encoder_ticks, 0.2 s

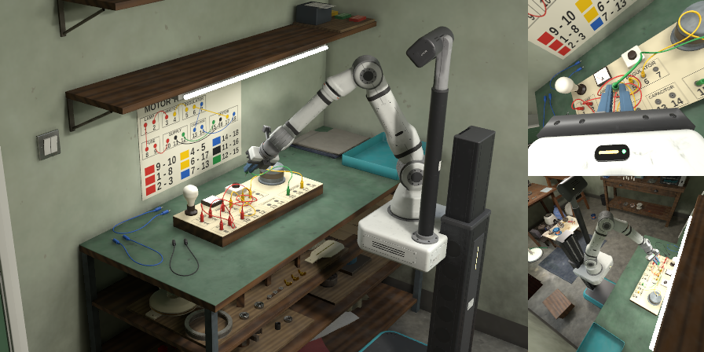R joints -37 22 114 104 -27 -50, 591 270 203, 69 -4 -72, -35 -89 -29, 12. Torso joints 522. Base. Camera -1092 2316 1337, 57 -72 -40, -78 -62 1
1632,2303,3348,3230,1739,1483,12,522,0,0,2048

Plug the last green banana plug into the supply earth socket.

1608,2298,3404,3209,1745,1332,0,522,0,0,2048
